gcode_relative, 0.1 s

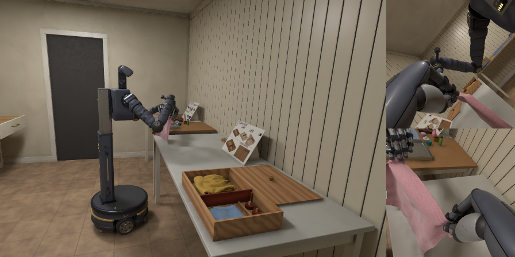R 443 -189 267, -13 27 -95, 84 55 4, 0, tips 15 42 124, 22 50 126, 2 48 126, -12 47 122, -28 49 109. L 431 45 266, -15 -80 -59, 38 50 -78, 0, tips 13 -44 123, 22 -50 126, 2 -50 127, -13 -47 122, -28 -49 109. Base. Camera -378 -2128 605, 47 86 -21, 88 -47 4

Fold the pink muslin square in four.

T1 G91 G1 X4.3 Y0.2 Z-8.4 A-0.2 B0.0 C0.0 S0.3
T2 G91 G1 X4.1 Y0.1 Z-8.8 A0.6 B0.1 C1.1 S0.0
